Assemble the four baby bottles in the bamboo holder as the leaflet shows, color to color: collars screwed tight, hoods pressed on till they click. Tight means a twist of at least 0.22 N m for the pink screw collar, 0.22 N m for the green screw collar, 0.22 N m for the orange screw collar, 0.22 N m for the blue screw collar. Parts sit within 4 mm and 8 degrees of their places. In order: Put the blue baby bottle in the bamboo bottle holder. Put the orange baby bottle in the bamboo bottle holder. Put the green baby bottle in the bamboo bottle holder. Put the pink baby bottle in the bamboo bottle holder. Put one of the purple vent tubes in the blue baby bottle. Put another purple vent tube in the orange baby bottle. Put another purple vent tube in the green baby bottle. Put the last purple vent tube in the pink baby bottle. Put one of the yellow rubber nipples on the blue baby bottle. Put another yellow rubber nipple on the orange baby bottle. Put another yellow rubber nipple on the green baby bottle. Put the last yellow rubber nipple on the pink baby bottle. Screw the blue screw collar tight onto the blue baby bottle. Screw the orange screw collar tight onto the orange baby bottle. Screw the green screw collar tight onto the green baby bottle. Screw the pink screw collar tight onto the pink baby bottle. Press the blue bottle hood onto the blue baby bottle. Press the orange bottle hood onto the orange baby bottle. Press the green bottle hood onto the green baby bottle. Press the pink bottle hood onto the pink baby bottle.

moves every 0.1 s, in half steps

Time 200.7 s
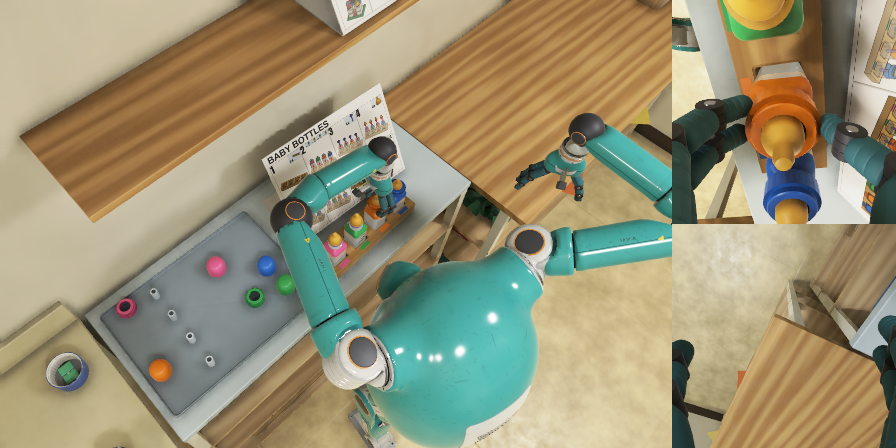C560 R640794444500600500404500529126t500425646i512574647m488574647e690747389 L535831457499600501451499587046t500532645i512470647m488468646e482764404

L501502502502598499500t500473491i500517495m500520495
L501502502502606499500t500473490i500520494m500521495
L500502500502610499500t500473490i500522494m500523494
L502500499502610499500t500474491
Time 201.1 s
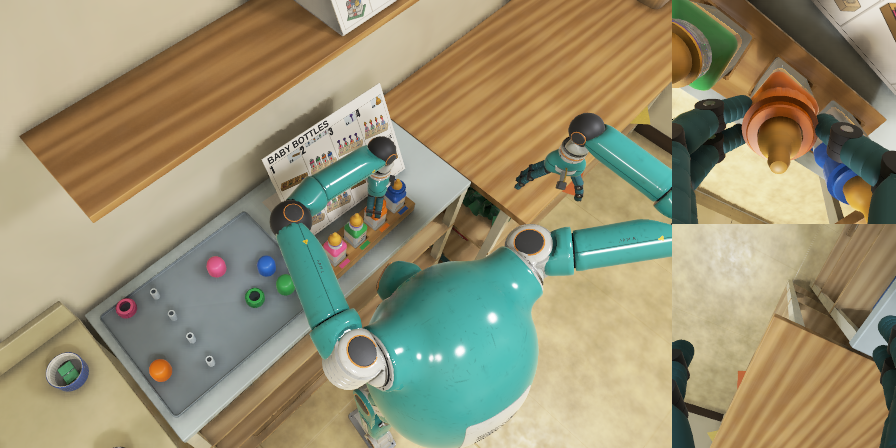C560 R640794444500600500404500529126t500425646i512574647m488574647e690747389 L536831457500600501529499596043t500529645i512471646m488468646e481767404

L502500499504610498500
L502502499504610498500
L500502500502608499500
L502502499502608499500
